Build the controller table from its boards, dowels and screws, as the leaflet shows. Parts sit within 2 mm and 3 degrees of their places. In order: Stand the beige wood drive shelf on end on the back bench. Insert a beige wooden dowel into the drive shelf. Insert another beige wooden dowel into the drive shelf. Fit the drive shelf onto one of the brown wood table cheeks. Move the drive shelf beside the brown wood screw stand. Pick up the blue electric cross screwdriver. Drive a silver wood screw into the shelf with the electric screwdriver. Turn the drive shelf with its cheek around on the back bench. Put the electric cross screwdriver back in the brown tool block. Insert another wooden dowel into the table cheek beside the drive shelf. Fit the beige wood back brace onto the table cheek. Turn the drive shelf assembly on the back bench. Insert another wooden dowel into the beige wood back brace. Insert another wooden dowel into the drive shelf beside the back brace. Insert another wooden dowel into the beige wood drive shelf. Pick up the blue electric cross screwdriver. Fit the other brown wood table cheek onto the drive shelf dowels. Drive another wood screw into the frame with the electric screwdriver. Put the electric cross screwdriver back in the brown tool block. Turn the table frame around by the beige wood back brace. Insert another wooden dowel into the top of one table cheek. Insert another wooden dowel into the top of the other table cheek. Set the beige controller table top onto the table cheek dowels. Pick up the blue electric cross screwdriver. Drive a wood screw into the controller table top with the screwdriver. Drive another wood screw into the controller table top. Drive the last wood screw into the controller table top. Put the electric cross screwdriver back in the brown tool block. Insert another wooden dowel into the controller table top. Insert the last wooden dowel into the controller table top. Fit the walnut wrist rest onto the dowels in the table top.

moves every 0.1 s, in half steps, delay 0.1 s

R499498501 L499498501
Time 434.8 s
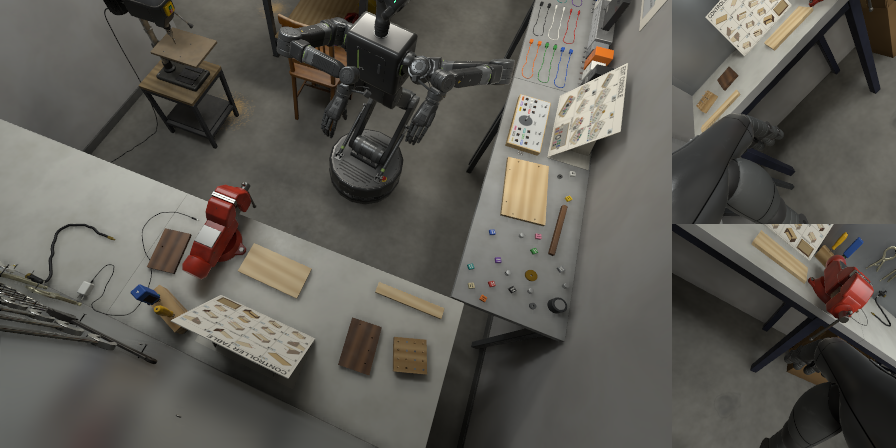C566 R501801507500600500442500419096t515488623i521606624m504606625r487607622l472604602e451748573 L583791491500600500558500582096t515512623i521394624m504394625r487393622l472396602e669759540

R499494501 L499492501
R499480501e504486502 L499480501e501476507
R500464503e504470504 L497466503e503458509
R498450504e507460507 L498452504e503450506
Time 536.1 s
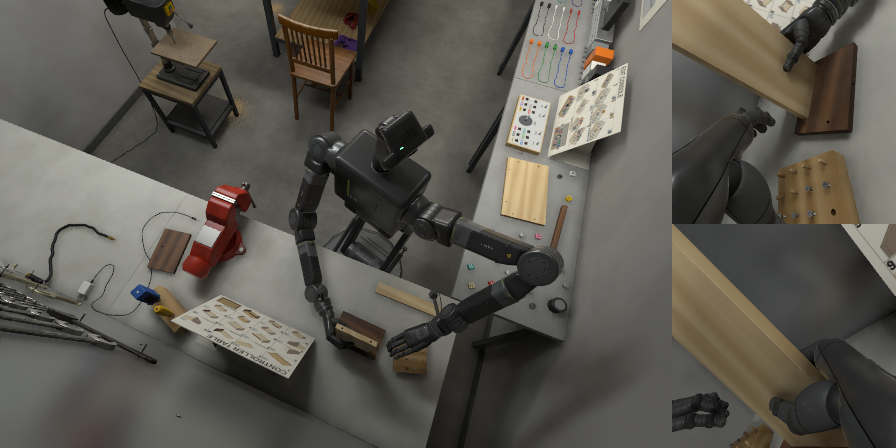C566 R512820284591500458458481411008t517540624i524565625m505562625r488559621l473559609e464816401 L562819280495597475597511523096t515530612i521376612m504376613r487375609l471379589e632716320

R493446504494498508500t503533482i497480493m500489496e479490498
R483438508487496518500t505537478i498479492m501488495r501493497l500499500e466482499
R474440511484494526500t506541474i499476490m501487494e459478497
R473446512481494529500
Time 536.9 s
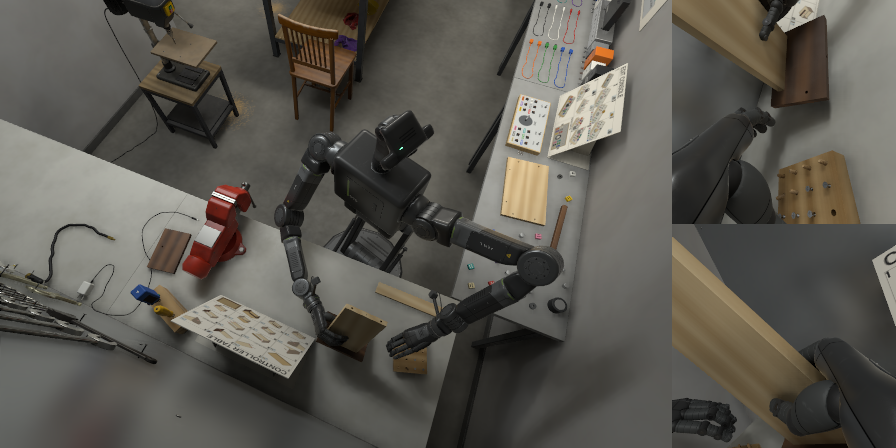C566 R504803287590520461473455415008t516539624i523564625m505562625r488560621l473559609e450809402 L562819280495597475597511523096t515530612i521376612m504376613r487375609l471379589e632716320

R464456517482496533500
R463456519482498533500r501492497l500499500
R461456520482498533500 L490492498499502501500
R463460522482498533500 L476482492499506501500
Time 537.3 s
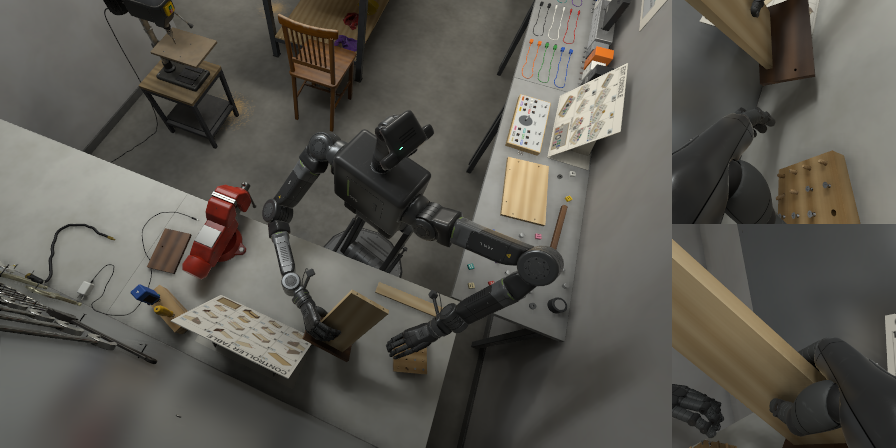C566 R497795290583537459489438422008t516539624i523564625m505562625r487560621l473560609e439802403 L562819280495597475597511523096t515530612i521376612m504376613r487375609l471379589e632716320

R460460522481498535500 L455470482498512504500
R458460523484498535500e456454514 L436458470498518507500
R456460523484500535500e453450517 L420450460495520510500
R457460524484500535500e456450520 L412444457493520510500
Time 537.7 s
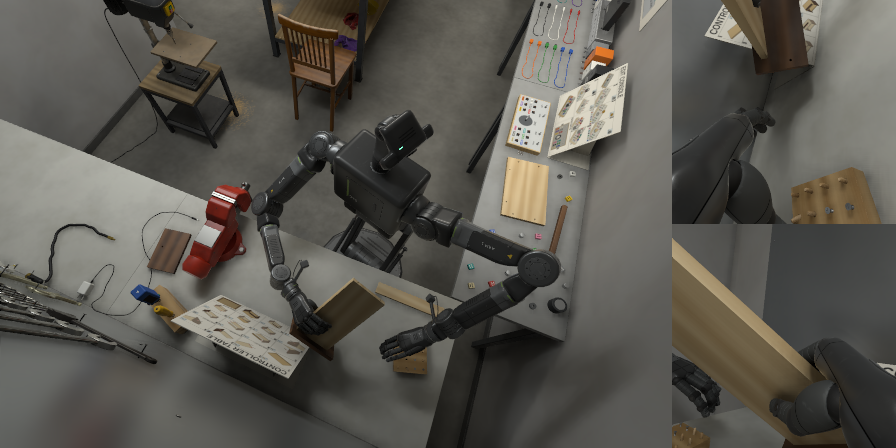C566 R489788294573551454507428431008t516539624i523564625m505562625r487559621l473559609e430793406 L553814276490596475598514514096t515530612i521376612m504376613r487375609l471379589e635722320

R457462524484502535500e463456522 L408446461490520507500
R454460527484502535500e465456525 L403444465487518507500e484610457
R453462528484502535500e465456527 L402446475486514508500
R453462528484502535500e468456527 L399446483481510507500
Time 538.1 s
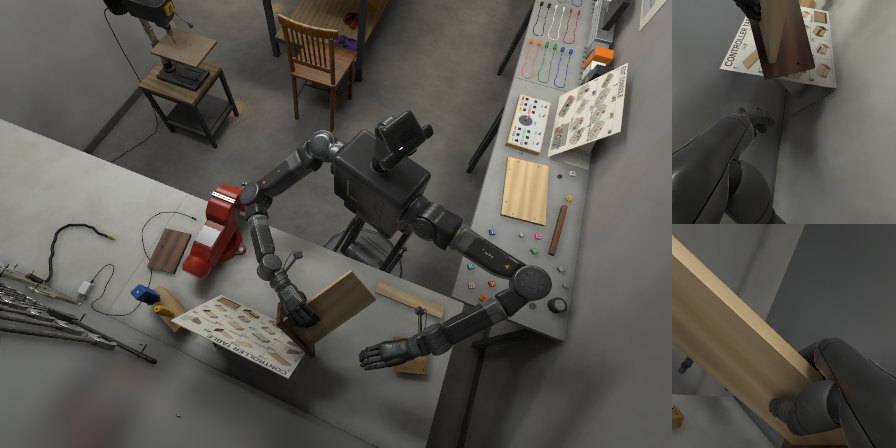C566 R479781298557562446525424440008t517539624i523564625m505562625r488559621l473559609e422784411 L534803267481594471598519499096t515530612i521376612m504376613r487375609l471379589e633740312

R454460530484504535500e471456530 L398448494479506504500
R452460531484504535500e474456533 L394448504476502504500
R450462531485504536500 L391454515473500501500
R450464531486504535500 L393458524472498499500
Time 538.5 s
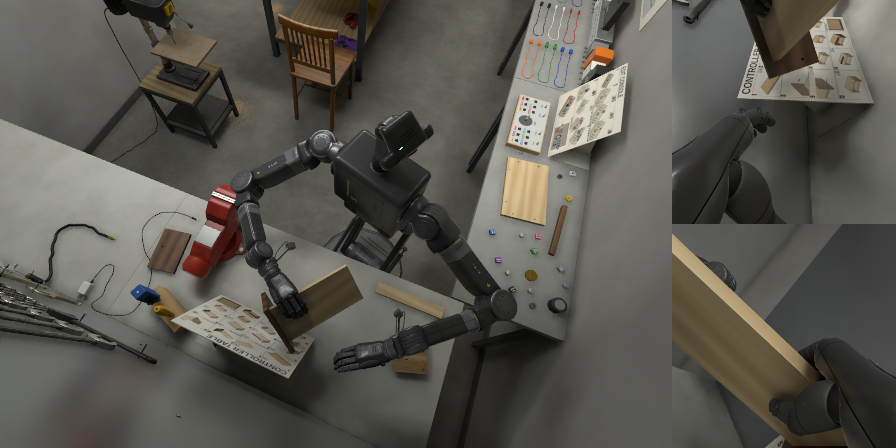C566 R468774303539567437543426448008t517539624i523564625m505561625r488558621l473559609e415775418 L513792264476588459597522491096t515530612i521376612m504376613r487375609l471379589e619771303

R452464534486506535500 L392458528469496496500
R452464534485506536500 L392458531466492496500
R452464534485506536500 L393462533465490495500
R452464534486506535500e486464541 L396464533465488492500
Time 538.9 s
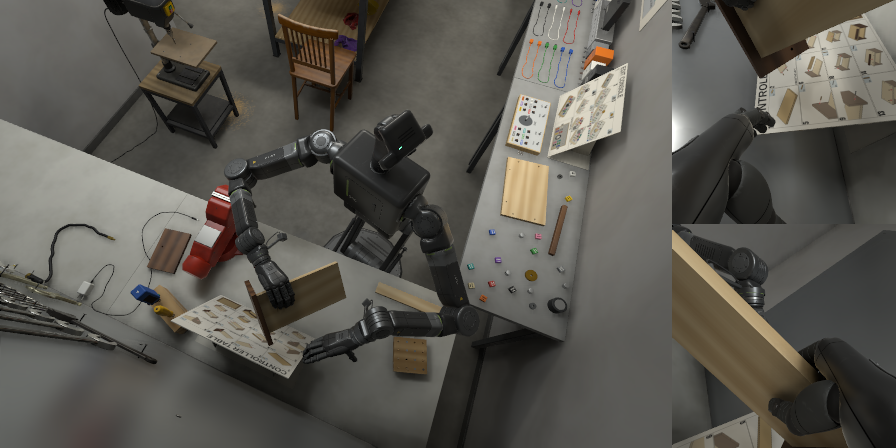C566 R457768309519568429560435453008t518539624i523564625m505561625r488558621l473559609e411767426 L490784267480578441598517490096t515530612i521376612m504376613r487375609l471379589e593782295

R454464536488508536500 L400466528465486489500
R454464536488508536500 L409470523465486489500
R454464536488508536500 L425476519468488489500
R455466537488508536500 L450484514476490492500
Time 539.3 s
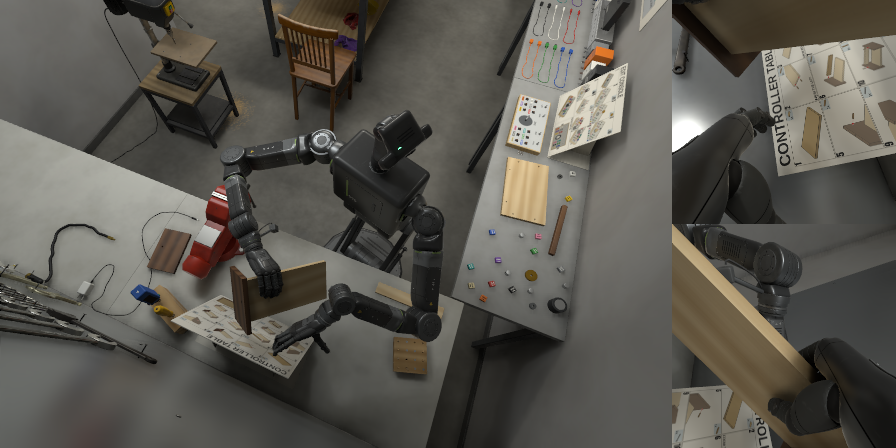C566 R446761315497563422573448455008t518539624i523564625m505561625r488557621l473559609e409760435 L469777272492563422600509497096t515530612i521376612m504376613r487375609l471379589e564783293

R457466536488510536500 L472490508485494495500
R458466534488510536500 L490494504
R460466533489510538500
R460468533489510538500
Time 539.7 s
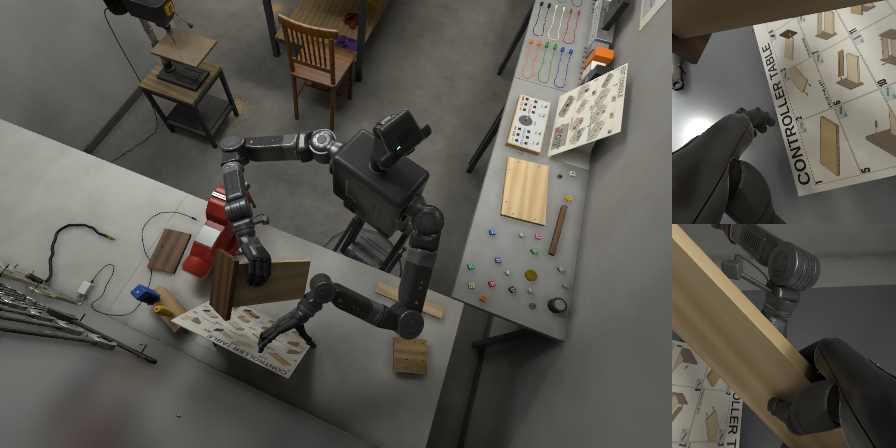C566 R435755322477552418581464454008t519539624i523564625m505561624r488556621l473559609e408756444 L461774273499553415600504501096t515530612i521376612m504376613r487375609l471379589e553781294

R461468534491510537500t501541474i497475490r501496499l499501500
R459470536491512537500e504480545
R462470536491512537500
R462470536491512537500i495475489r500497499
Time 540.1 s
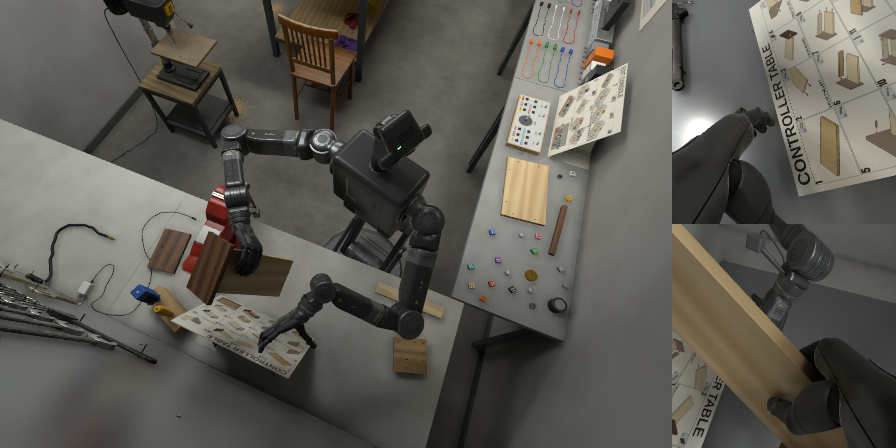C566 R425749329458537417585483450008t519539624i525564625m505561624r488557621l473560609e409753453 L461774273498553415600504501096t515530612i521376612m504376613r487375609l471379589e553781294

R465468536491512537500
R467468534493512537500
R468468533493512537500
R469468535493512537500
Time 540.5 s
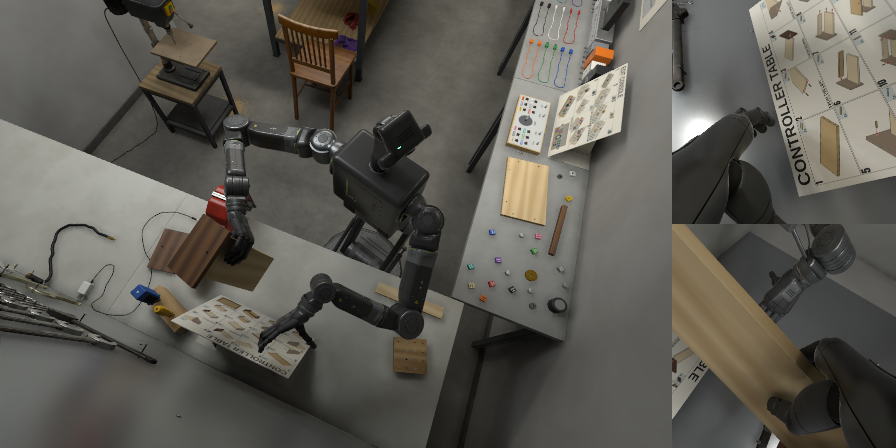C566 R416743336444519419582501443008t520540624i525565625m505561624r488557621l472560609e410751462 L461774273498553415600504501096t515530612i521376612m504376613r487375609l471379589e553781294

R474472530493512534500
R480476525495510527500
R490484515497506517500t499541474i495474489l500499500
L504498499
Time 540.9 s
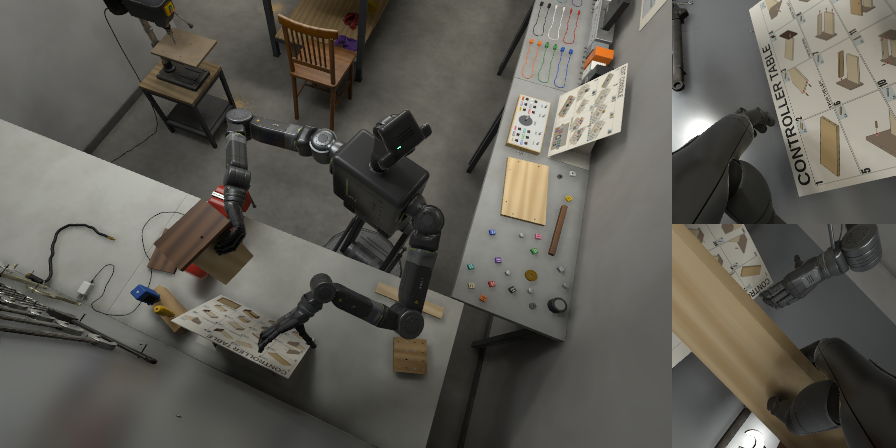C566 R409737343435501424575517436008t520540624i525565625m505561624r488557621l472560609e412750468 L461774273498553415600504501096t515530612i521376612m504376613r487375609l471379589e553781294

hold
R504496499501500501500
hold
Rt498539475i498473488r501499499l500501500
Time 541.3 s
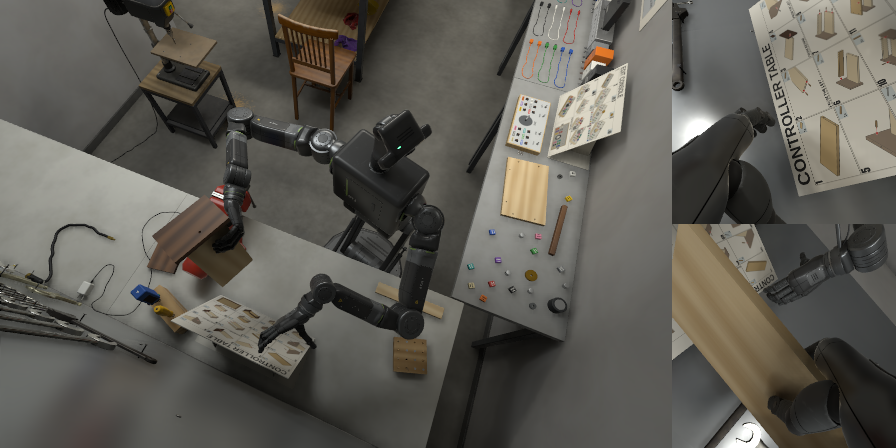C566 R408736344434499425574519435008t519541623i522566626m505561625r488556621l472559609e412750468 L461774273498553415600504501096t515530612i521376612m504376613r487375609l471379589e553781294

hold
Rr500498499
R506496500t497538476i503474489r500496499 L506498500
R508496500 L508498500
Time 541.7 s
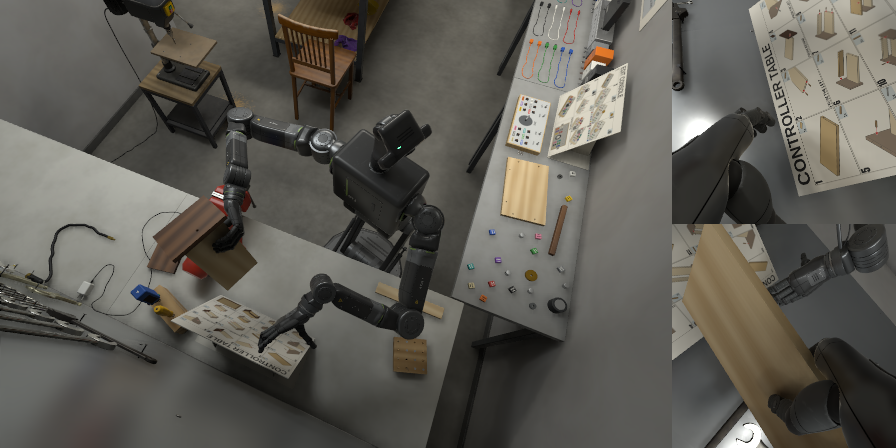C566 R408736344434499425574519435006t520542623i516566625m504561624r489555620l473560609e412750468 L461774273498553415600504501096t515530612i521376612m504376613r487375609l471379589e553781294

Ri502473489r499500500l500499500 L510498499
R508494500r499501500
Rt496537476r500499499
hold
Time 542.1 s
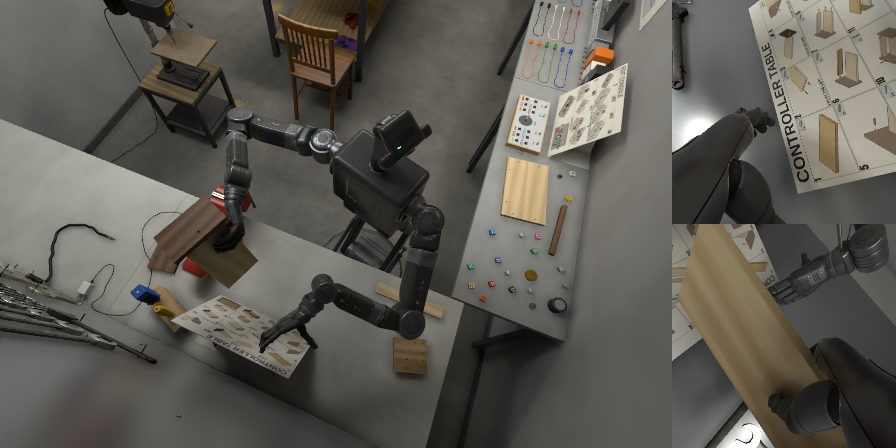C566 R409736344434499425574520435006t520543623i515566625m504561624r488556621l473559609e412750468 L462774273498553415600504501096t515530612i521376612m504376613r487375609l471379589e554781294

Rt493536477i505473489r500499500l500501500
Rr500498499 B501498498
B503491491
R501496501t492536477i505472489r500501500l500499500 B507480481
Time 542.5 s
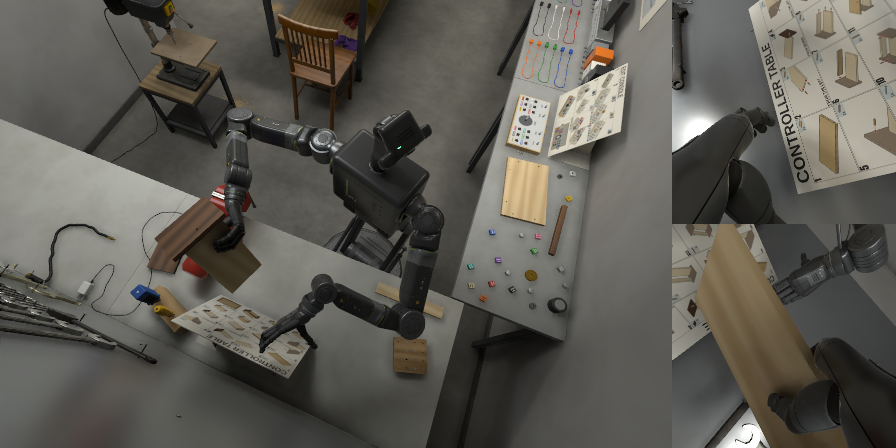C566 R409736344434499425574520435005t521543623i515566625m504560624r488555620l473560609e412750469 L462774273498553415600504501096t515530612i521376612m504376613r487375609l471379589e554781294

Rr500500501 B510469471
B512460462
B514452455
Rt492536477i505471488r500504501l500501500 B516447450
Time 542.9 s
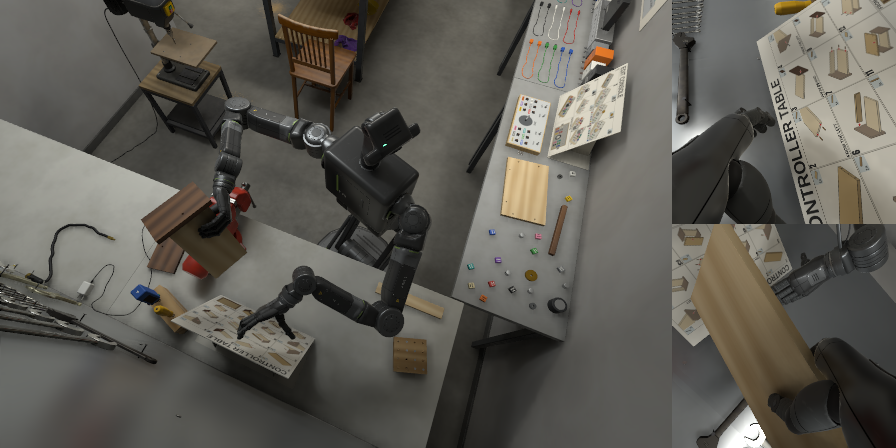C566 R393736359428499431568520429006t520543623i515566625m504561624r488554621l473559609e406750484 L440774284491553416600504492096t515530612i521376612m504376613r487375609l471379589e532781298

L504496502 B517444447
B517443445
Rr500497499l500499500 B516445447
Rr500495498 B515449451
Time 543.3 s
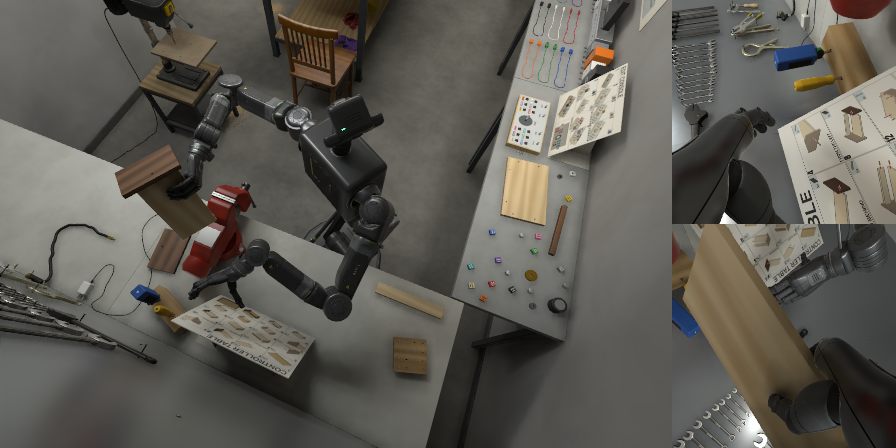C566 R364736394418499443556520419006t520543623i516566625m504561624r488558622l473560609e397750514 L398774312478553418597504477096t515530612i521376612m504376613r487375609l471379589e493781311

B514454457
Rm500486494r500500499l500501500 B512463465
B509473474
Ri504470487r500499500 B505483483
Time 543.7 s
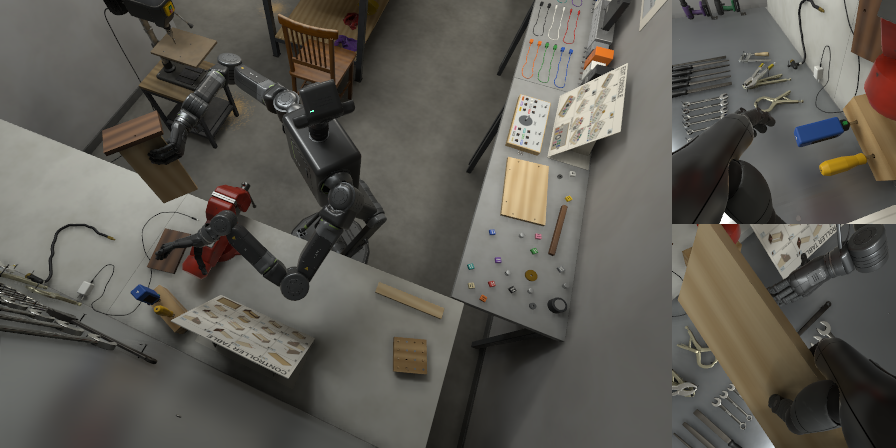C566 R344736427411499454545519413006t519542623i516566625m504561625r488556620l473559609e394750540 L368774341468553422593504464096t515530612i521376612m504376613r487375609l471379589e462781326

Ri504470487m502487494r501497499l500499500
hold
hold
Ri501472488l500501500
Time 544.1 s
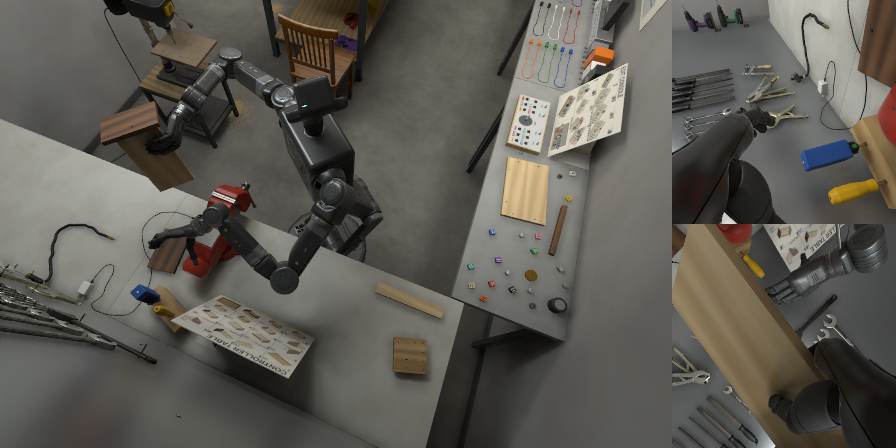C566 R342736433410499457542520411007t519542623i519566625m504562625r488557621l473559609e394750546 L363774347465553423592504461096t515530612i521376612m504376613r487375609l471379589e456781330

hold
hold
Rt493538476i496476490r500493497l500499500
Rt494540475i495480492
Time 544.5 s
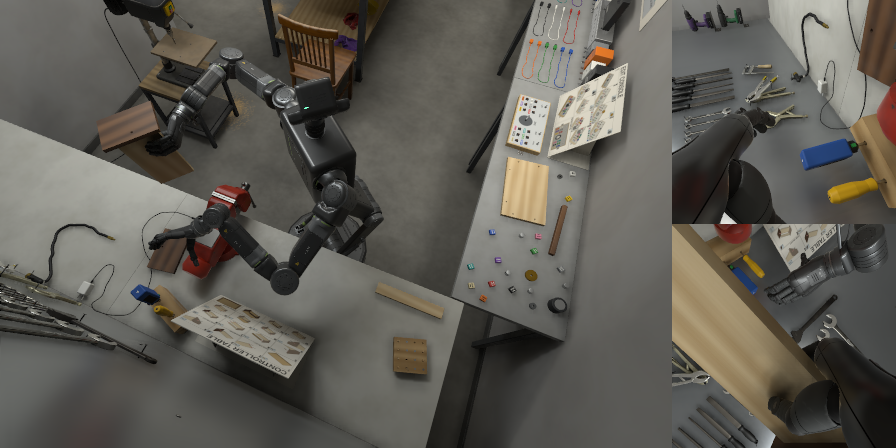C566 R341736433410499457542519411008t518540624i525564625m505562625r488560622l473560609e394750546 L362774347465553423592504461096t515530612i521376612m504376613r487375609l471379589e455781330

Ri497479491
Rt495539476i499476490l500501500
Li500501501l500501501
L494496497t500494504i500507505m500505505r500506505l501506506
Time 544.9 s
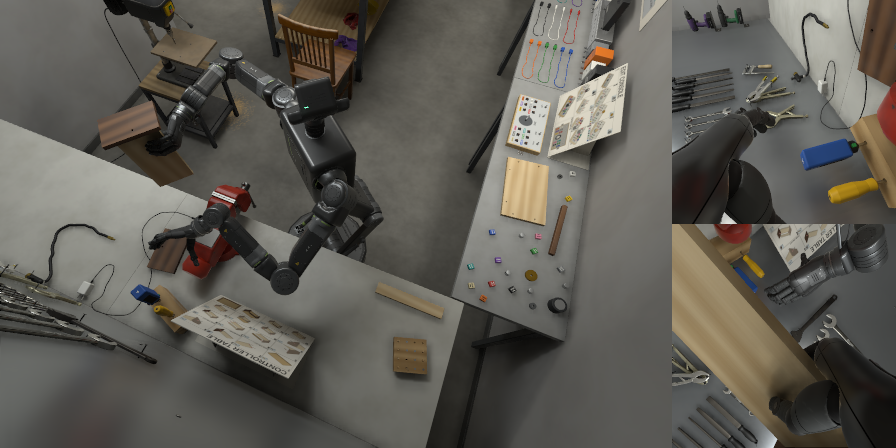C566 R342736433410499457542520411008t517541623i522565625m504562625r487559621l473559609e394750546 L363774347465553423592504461096t515530612i521376612m504376613r487375609l471379589e455781330

Ri500474489l500499500 L482494490501498501500t500488507i500512508m500511508r500511508l501511509
L471500484503498503500i500513508m500512508r500512508l501512509
Ri497476490 L461512479i500512507m500513507r500512507l500511508
Rt496542474i490486495 L460520478t500497502m500510505r500510505l500505504
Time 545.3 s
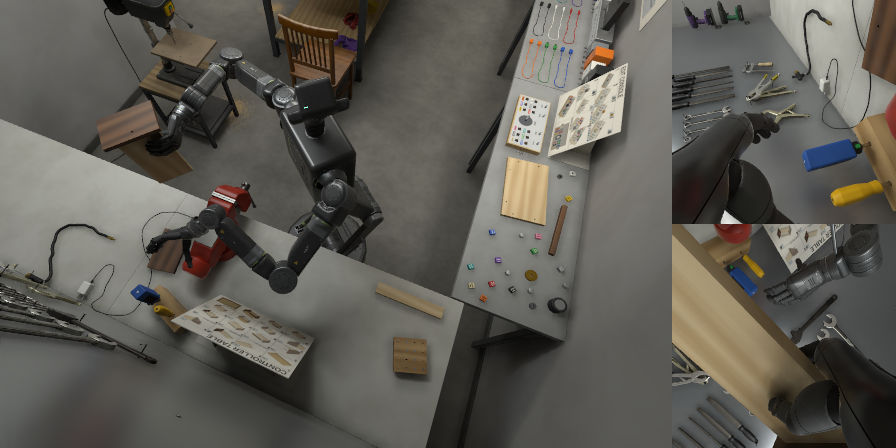C566 R341736433410499457542519411008t517538624i531562624m505561625r487560622l473560609e394750546 L359774345465554423592505462096t515520618i521387620m504385620r488385617l472390598e454781331

Rt499545472i491491496m500489495l501499499 L458522476t500497502m500504503r500504503l500504503
Rt500543473i495485494 L458522476t500495503i500503501m500503501r500503501l500502501
Rt499540475i497477490m501486494 L460522478i500502501
Rt498536477i497472488l499499500 L460524478500502500500t500495502
